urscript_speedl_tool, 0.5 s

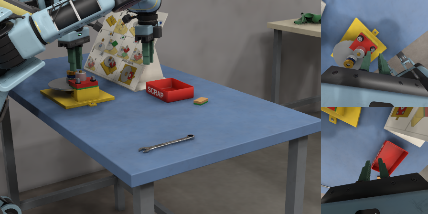R -49 399 1737, 0 100 -1, 34 1 94, 22. L -283 403 1683, 0 100 0, -45 0 -89, 22. Base. Camera 533, -1 31 95, 100 2 0

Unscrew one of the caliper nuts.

speedl(in_tool([-0.014, 0.001, 0.003, 0.00, 0.01, 0.21]), a=5) # right
rq_move(203) # right
speedl(in_tool([0.003, 0.001, 0.001, -0.01, 0.00, 0.02]), a=5) # left
rq_move(205) # left
set_base([0.000, 0.000, 0.000])
